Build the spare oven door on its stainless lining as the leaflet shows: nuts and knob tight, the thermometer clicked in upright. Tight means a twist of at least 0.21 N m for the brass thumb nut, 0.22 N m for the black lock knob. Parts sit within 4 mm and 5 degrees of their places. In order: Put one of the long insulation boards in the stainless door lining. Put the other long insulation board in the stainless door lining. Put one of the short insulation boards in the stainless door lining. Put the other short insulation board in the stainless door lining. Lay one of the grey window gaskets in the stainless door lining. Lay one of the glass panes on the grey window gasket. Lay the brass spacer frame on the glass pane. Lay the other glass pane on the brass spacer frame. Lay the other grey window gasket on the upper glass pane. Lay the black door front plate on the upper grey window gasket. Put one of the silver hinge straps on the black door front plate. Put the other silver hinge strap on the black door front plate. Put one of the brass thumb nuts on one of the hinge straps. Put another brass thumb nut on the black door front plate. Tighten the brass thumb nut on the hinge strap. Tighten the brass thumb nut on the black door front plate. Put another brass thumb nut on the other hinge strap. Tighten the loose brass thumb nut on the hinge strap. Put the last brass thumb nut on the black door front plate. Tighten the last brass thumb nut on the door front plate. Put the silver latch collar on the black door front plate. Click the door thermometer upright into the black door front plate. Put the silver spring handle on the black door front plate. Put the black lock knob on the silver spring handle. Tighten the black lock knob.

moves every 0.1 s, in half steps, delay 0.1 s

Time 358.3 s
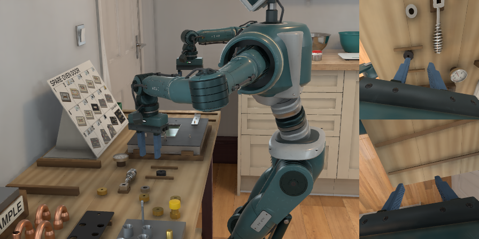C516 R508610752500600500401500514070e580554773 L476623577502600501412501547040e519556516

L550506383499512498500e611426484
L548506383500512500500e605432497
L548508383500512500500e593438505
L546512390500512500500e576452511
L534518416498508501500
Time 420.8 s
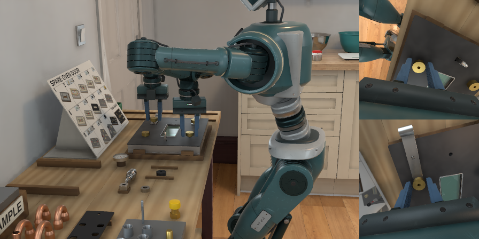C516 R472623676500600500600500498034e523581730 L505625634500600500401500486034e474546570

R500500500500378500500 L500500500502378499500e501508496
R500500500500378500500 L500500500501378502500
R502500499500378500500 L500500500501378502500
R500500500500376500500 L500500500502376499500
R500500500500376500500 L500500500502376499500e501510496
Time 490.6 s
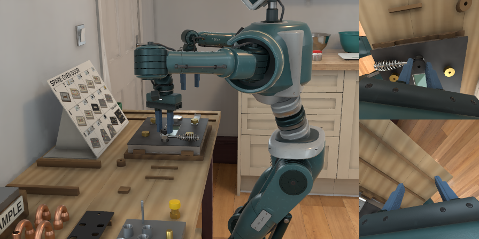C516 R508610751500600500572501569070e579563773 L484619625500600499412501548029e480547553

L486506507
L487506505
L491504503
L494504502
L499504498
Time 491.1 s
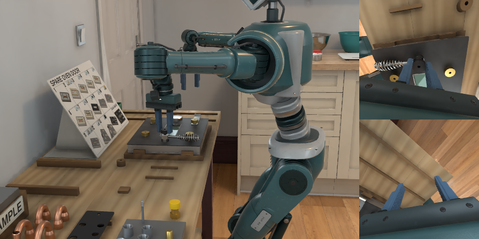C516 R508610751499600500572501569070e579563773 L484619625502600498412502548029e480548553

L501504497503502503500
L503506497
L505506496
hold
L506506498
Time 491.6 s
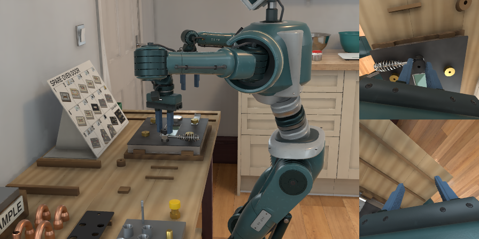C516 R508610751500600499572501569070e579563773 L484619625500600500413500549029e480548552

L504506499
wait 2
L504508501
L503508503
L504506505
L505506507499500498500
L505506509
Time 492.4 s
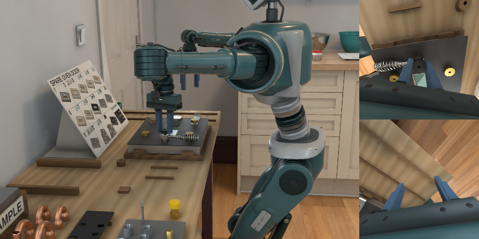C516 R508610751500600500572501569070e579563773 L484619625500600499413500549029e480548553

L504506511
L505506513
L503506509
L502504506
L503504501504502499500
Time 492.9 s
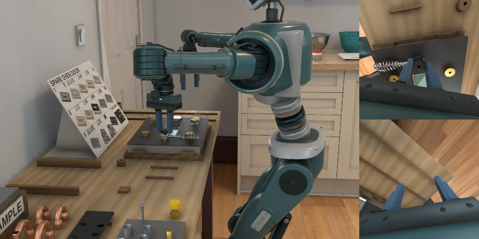C516 R508610751500600500572501569070e579563773 L484619625500600498413501549029e479548554

L501504497
L501506496
L500506494
hold
hold
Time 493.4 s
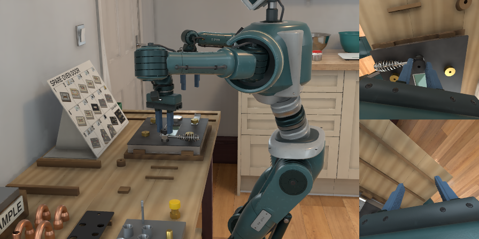C516 R508610751500600499572501569070e579563773 L484619625500600500413500549029e480548552

L501506496
L501508496
hold
L503508497
L505506496
L506508498
L508508499
L510506499
L515506499
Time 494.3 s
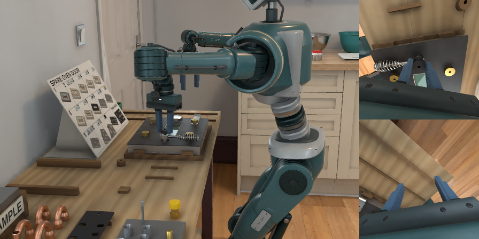C516 R508610751500600500572501569070e579563773 L484619625500600500413500549029e480548552

L516506498
L517508500
L515506501
L511506500
L506508500
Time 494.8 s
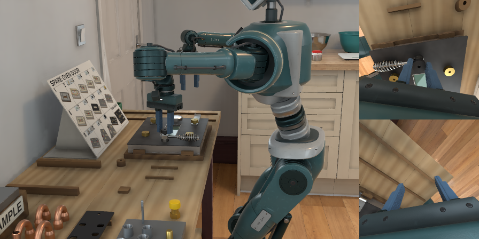C516 R507610751500600500572500569070e579563773 L484619625499600499413499549029e480548553

L502508499
L499506498
L497506499
hold
hold
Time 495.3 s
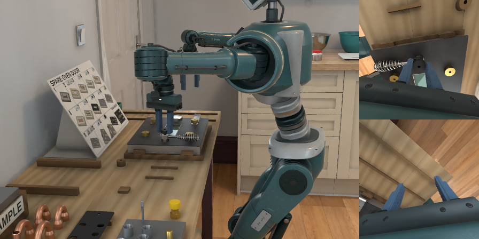C516 R508610751500600499572501569070e579563773 L484619625500600499413500549029e480548552

L497506499498546501500
L497506499498594501500
L497506499497618499500e498498501
L497506497497622499500
L497506497498622501500
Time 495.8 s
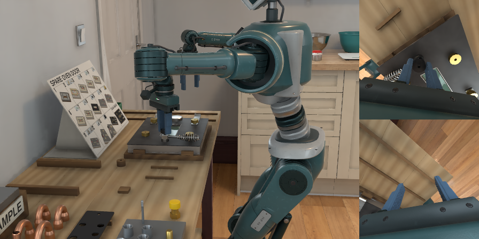C516 R508610751500600499572501569070e579563773 L484619625500600499450500586029e480548552

L497506497498620501500e501498497
L497506497498620501500
L497506497496622501500
L497506497496622501500e499496503
L497506497498620501500
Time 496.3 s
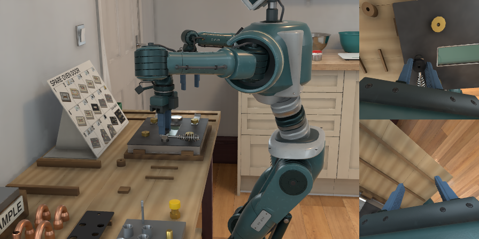C516 R508610751500600499572501569070e579563773 L484619625499600501553500585029e480548552

L497506497498620501500
L497506497496620501500e498498501
L497506497496622501500
L497506497499622503500
L497506497499620503500e501498502
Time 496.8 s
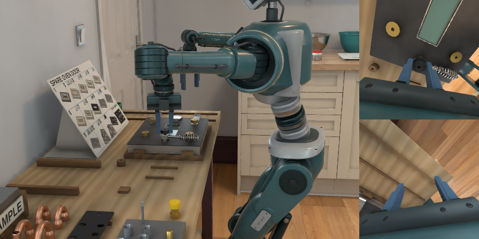C516 R508610751500600499572501569070e579563773 L484619626500600501600500494029e480547552

L495506498499620503500
L495506498499622503500
L495506498499622503500e500498500
L495506498499620503500
L495506498499620503500
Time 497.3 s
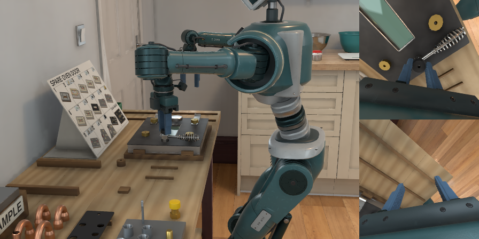C516 R508610751500600500572501569070e579563773 L484619625501600501542501409029e481547552

L495504498498620501500e498498501
L495504498498622501500
L495504498499622503500
L495504498499622503500e499494504
L495504498498620501500
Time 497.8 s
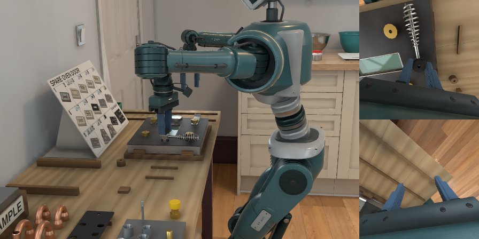C516 R508610751500600499572501569070e579563773 L484619625501600501440501420029e480547552

L495504498498604501515
L495504498499524503507
L497504499501438502500
L500500500500390500500e500498500
L501500502500378500500
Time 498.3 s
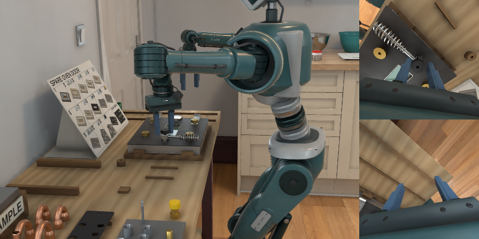C516 R507610751500600500572501569070e579563773 L484620625501600500408501460036e480547552

L501500502500376500500
L502500499502378499500e503498497
L500500500503378501500
L500500500501378502500
L500500500500378500500
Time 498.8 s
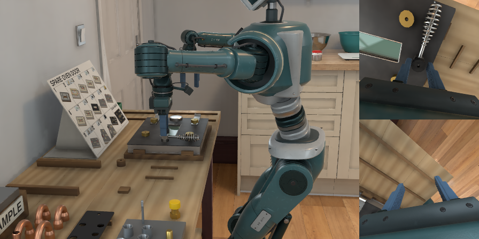C516 R508610751500600500572501569070e579563773 L484620625501600501503501400036e481546552

L500500500500378500500e498500501
L498500501502378499500
L498500501502378499500
L499500498500376500500e500500500
L500500500500376500500
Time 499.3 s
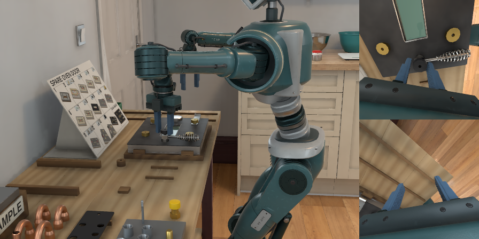C516 R508610751500600499572501569070e579563773 L484620625500600501590501457036e481548552

L501500502500378500500
L500500500502378499500e500500500
L500500500503378501500
L500500500500378500500
L500500500500378500500e498500501
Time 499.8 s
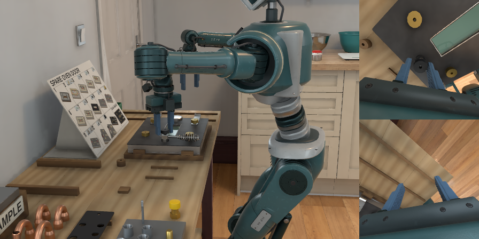C516 R508610751500600500572501569070e579563773 L484620625499600500579501562036e480548552

L499500498500378500500
L502500499502378499500
L500500500502378499500e500500500
L500500500500378500500
L500498500501378502500
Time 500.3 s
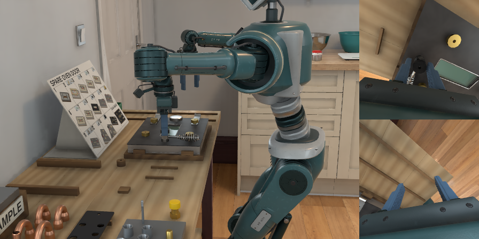C516 R508610751500600500572501569070e579563773 L484620625500600499481501598036e480548552

L502500499501378502500e501502496
L500500500502394499482
L501500502500476500500
L500500500500564500500
L498500501500612500500e501494502
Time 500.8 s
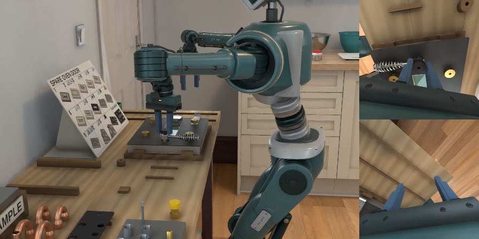C516 R508610751500600500572501569070e579563773 L484620625501600499412501548029e480549552

L498500501500622500500
L500500500498624501500
L500500500498624501500e499496498
L499500498498622501500
L501500497497622499500
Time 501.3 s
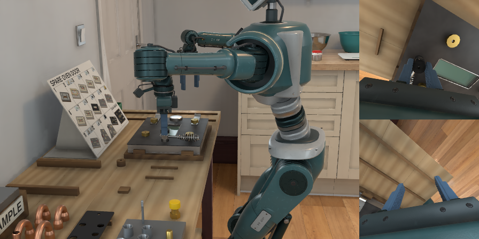C516 R508610751500600499572501569070e579563773 L484620625499600500503500600028e480548553

L501500496497622499500e501496497
L501500496497622499500
L500500494496622501500
L498500494496622501500e501496502
L496500495498622501500
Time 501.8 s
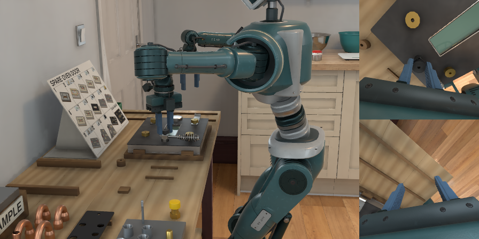C516 R508610751500600499572501569070e579563773 L484620626500600501590500543027e480548552

L496500495499622503500
L496500495499622503500e501494497
L496500495497622503500
L494500496497622503500
L494500496499622503500
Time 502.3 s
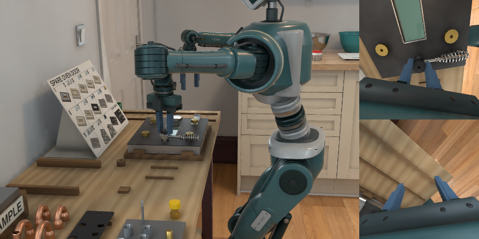C516 R508610751500600499572501569070e579563773 L485620626501600502579500439027e481547552

L494500496499622503500e501494497
L494500496499622503500
L494500496499622503500
L493500498499622503500e499496503
L493500498499622503500
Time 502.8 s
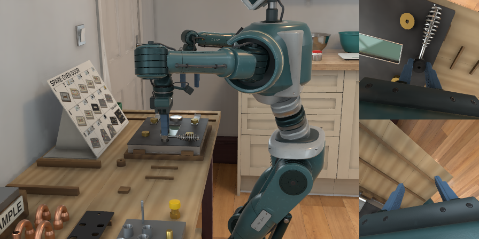C516 R508610751500600499572501569070e579563773 L485620625502600501481501402027e480547552

L493500498501622502500
L493500498501622502500e501496502
L495500498501614502500
L496500499501574502500
hold
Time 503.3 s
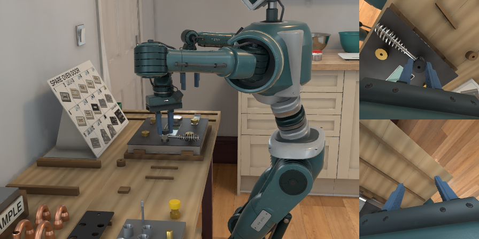C516 R508610751500600499572501569070e579563773 L484620625501600500404501471027e480546553

hold
hold
L496500499501450502515
L496500499501402502509e501498497
L496500499501378502500
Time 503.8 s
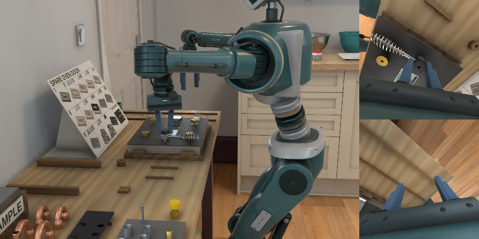C516 R508610751500600500572501569070e579563773 L484620625501600500404501472030e480547553

L500500500500378500500
L501500502502378499500e501502497
L500502500502378499500
L500500500500378500500
L502500499500378500500e500500500
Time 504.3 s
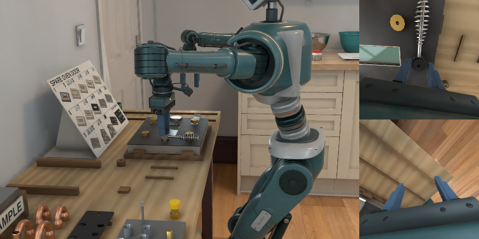C516 R508610751500600500572501569070e579563773 L484620625501600501471501404036e481547552

L500500500500378500500
L500500500501378502500
L500500500500376500500e499500498
L500500500502378499500
L498500501502378499500
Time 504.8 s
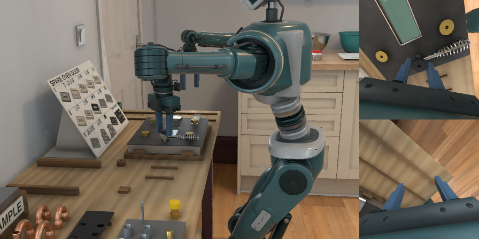C516 R508610751500600500572501569070e579563773 L484620625500600501579501439036e481547552

L500500500500378500500e499498503
L500500500500378500500
L500500500500378500500
L500500500500376500500e498502501
L500500500501376502500
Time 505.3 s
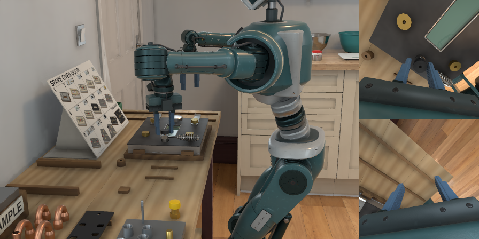C516 R508610751500600499572501569070e579563773 L484620625499600500591501542036e480548552

L500500500501378502500
L500500500502378499500e501500502
L500500500502378499500
L500500500502378499500
L500500500500378500500e498502501
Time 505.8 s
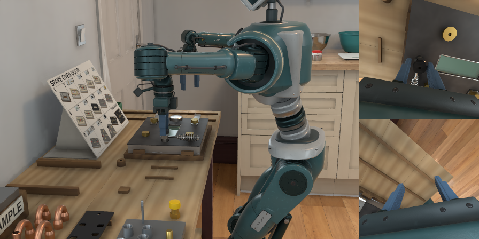C516 R508610751500600500572501569070e579564773 L484620625499600499503501600036e480548553

L500500500500378500500
L500500500501378502500
L500500500503394501482e502500495
L500500500502476499500
L500500500500564500500
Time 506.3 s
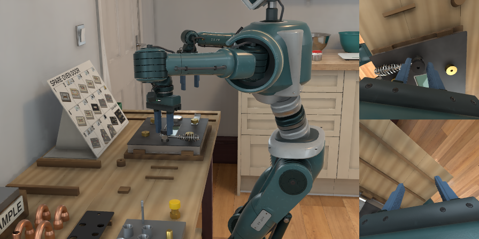C516 R508610751500600499572501569070e579563773 L484620625500600499418501558036e480549552

L498500501498612501500
L498500501498622501500e499494503
L500500500498624501500
L499500498498622501500
L499500498498622501500e501496502
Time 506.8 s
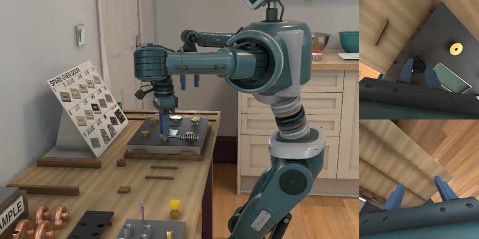C516 R508610751500600499572501569070e579563773 L484620625500600500481500598027e480548553

L499500498498622501500
L499500496498624501500
L499500496498624501500e501496497
L498500494498622501500
L498500494498622501500
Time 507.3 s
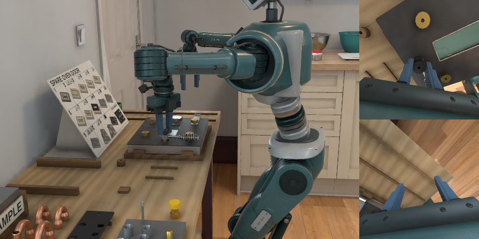C516 R508610751500600499572501569070e579563773 L484620626500600501579500561027e480548552

L498500494497622503500e501494502
L497500492497622503500
L495500493497622503500
L495500493499622503500e502496499
L494500494499622503500e501494497
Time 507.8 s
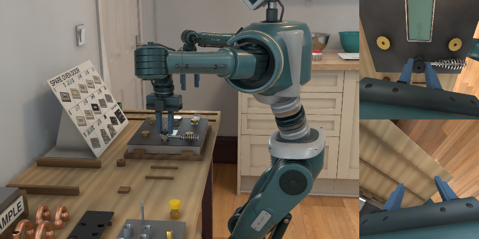C516 R508610751500600499572501569070e579563773 L485620626501600502590500457027e480548552

L494500494499622503500e502492499
L492500494499620503500
L492500496499620503500
L492502496499622503500
L492502496499622503500e499494503
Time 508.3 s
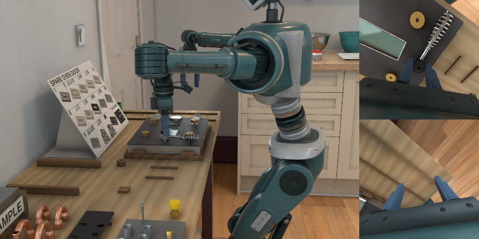C516 R508610751500600499572501569070e579563773 L485620625502600501503501400027e480547552

L491502499499622503500
L491502499501622502500
L491502499501622502500e500498500
L494502500501606502515e499496504
L494502500501526502509
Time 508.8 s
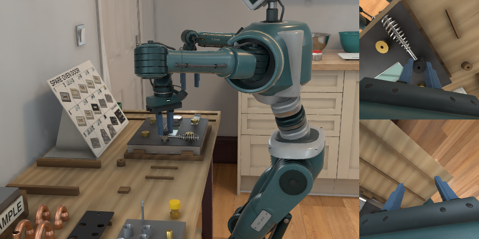C516 R508610751500600500572501569070e579563773 L485620625502600499412501452027e480546553

L494502502501436502500
L500500500501388502500
L502498499501378502500e501500497
L500500500502378499500
L500500500502376499500e502498495
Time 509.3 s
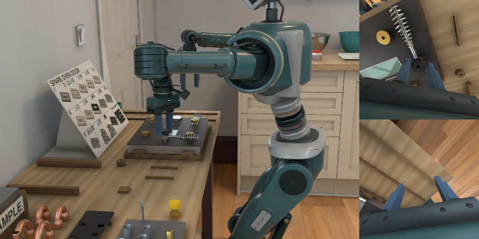C516 R508610751500600499572501569070e579563773 L484620625501600500441500419036e480547552

L500500500500376500500
L501500502500378500500
L501500502500378500500e499500498
L500500500500378500500
L500500500501378502500
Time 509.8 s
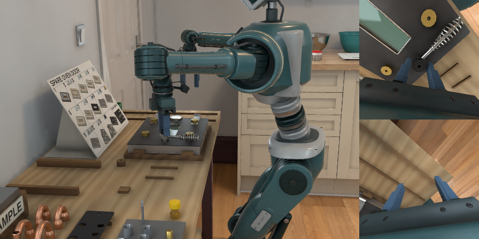C516 R508610751500600500572501569070e579563773 L484620625501600501546501411036e481547552

L500500500500378500500e499500498
L498500501502378499500
L498500501500378500500
L499500498500378500500e499500504
L500500500501378502500
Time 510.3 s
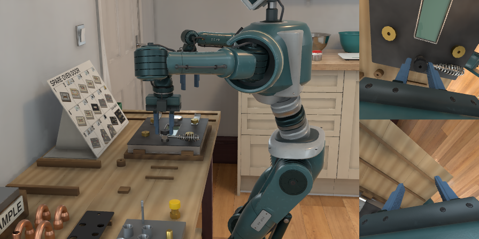C516 R508610751500600500572501569070e579563773 L484620625500600500600500500036e480548552

L500500500503378501500
L500500500502378499500e500500500
L502500499502378499500
L500500500500378500500
L500500500500378500500e498502501
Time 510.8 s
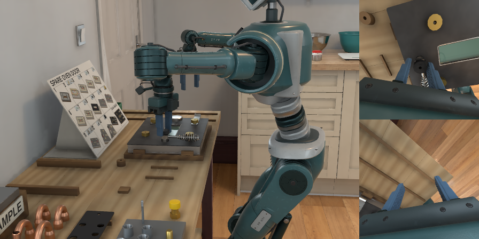C516 R508610751500600500572501569070e579563773 L484620625499600500545501589036e480548552

L500500500502376499500
L500500500502378499500
L500500500500378500500e499500498
L500500500500378500500
L500500500501386502500
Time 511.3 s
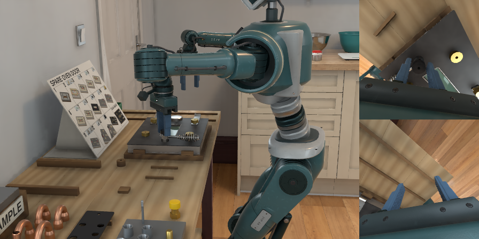C516 R508610751500600500572501569070e579563773 L484620625500600499441501581036e480549553

L500500500501426502500
hold
L502500499500496500500
hold
L500500500500508500482
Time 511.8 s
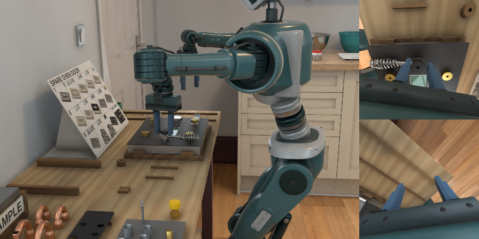C516 R508610751500600500572501569070e579563773 L484620625500600499407500538036e480550552

L500500500500548500500e500494500
L500500500499594498500
L498500501500618500500
L498500501500622500500e501496502
L497500499498622501500
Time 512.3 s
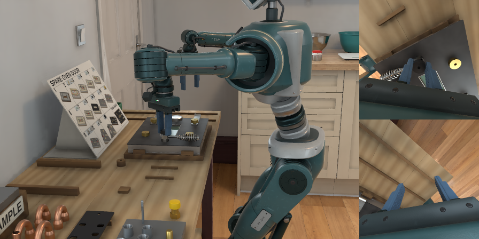C516 R508610751500600499572501569070e579563773 L484620625500600499441500581027e480549552

L499500498498622501500
L499500498498622501500e501496502
L499500498498624501500
L499500496498624501500
L499502496496622501500e499494498
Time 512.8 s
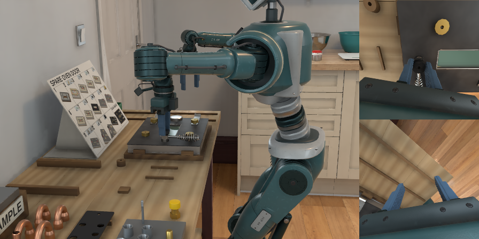C516 R508610751500600499572501569070e579563773 L484620626499600500535500594027e480548552

L498502494496622501500
L498502494496622501500
L498502494497622503500e501496502
L496502495497622503500
L495502493497622503500
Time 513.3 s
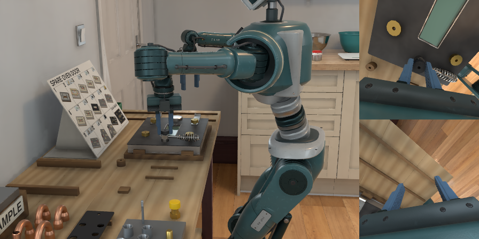C516 R508610751500600499572501569070e579563773 L484620626500600502600500500027e480548552

L495502493499622503500e502496499
L494502494499622503500e501492497
L494502494499622503500e501494502
L494502496499622503500e499498498
L492502496499622503500
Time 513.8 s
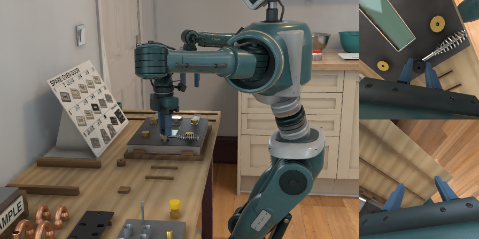C516 R508610751499600499572501569070e579563773 L485620626502600501545500411027e480547552

L492502496499622503500
L492502496499622503500e500496500
L493502498501622502500
L493502498501622502500
L493502498501622502500e500496500
